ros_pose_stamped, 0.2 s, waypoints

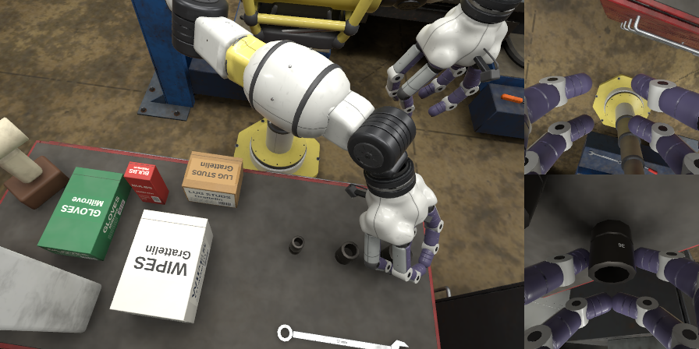R 921 268 62, 36 46 -81, -79 61 0, 49, tips 29 -37 235, 29 38 235, -29 11 227, -29 -11 226. L 560 280 187, 0 0 -100, 25 -97 0, 47, tips 29 36 235, 29 -36 234, -29 -36 235, -29 35 234. Camera 1111 -78 748, -48 0 -88, -9 100 4
right_pose: {position: {x: 0.9207, y: 0.2678, z: 0.0620}, orientation: {x: -0.421, y: 0.853, z: 0.136, w: 0.277}}
right_gripper: {position: 0.0487}
right_thumb: {thumb_x: 0.0294, thumb_y: -0.0366, thumb_z: 0.2346}
right_index: {index_x: 0.0295, index_y: 0.0377, index_z: 0.2346}
right_middle: {middle_x: -0.0295, middle_y: 0.0111, middle_z: 0.2265}
right_ring: {ring_x: -0.0295, ring_y: -0.0112, ring_z: 0.2264}
left_pose: {position: {x: 0.5605, y: 0.2802, z: 0.1870}, orientation: {x: 0.992, y: 0.128, z: -0.001, w: 0.002}}
left_gripper: {position: 0.0465}
left_thumb: {thumb_x: 0.0294, thumb_y: 0.0357, thumb_z: 0.2349}
left_index: {index_x: 0.0295, index_y: -0.0365, index_z: 0.2344}
left_middle: {middle_x: -0.0295, middle_y: -0.0358, middle_z: 0.2346}
left_ring: {ring_x: -0.0295, ring_y: 0.0352, ring_z: 0.2341}

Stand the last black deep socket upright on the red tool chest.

right_pose: {position: {x: 0.9208, y: 0.2675, z: 0.0601}, orientation: {x: -0.420, y: 0.854, z: 0.134, w: 0.277}}
right_gripper: {position: 0.0814}
right_thumb: {thumb_x: 0.0294, thumb_y: -0.0538, thumb_z: 0.2347}
right_index: {index_x: 0.0295, index_y: 0.0545, index_z: 0.2347}
right_middle: {middle_x: -0.0295, middle_y: 0.0425, middle_z: 0.2325}
right_ring: {ring_x: -0.0295, ring_y: -0.0426, ring_z: 0.2325}
left_pose: {position: {x: 0.5615, y: 0.2794, z: 0.1870}, orientation: {x: 0.992, y: 0.128, z: 0.003, w: 0.004}}
left_gripper: {position: 0.0462}
left_index: {index_x: 0.0295, index_y: -0.0362, index_z: 0.2343}
left_middle: {middle_x: -0.0295, middle_y: -0.0351, middle_z: 0.2338}
left_ring: {ring_x: -0.0295, ring_y: 0.0356, ring_z: 0.2342}
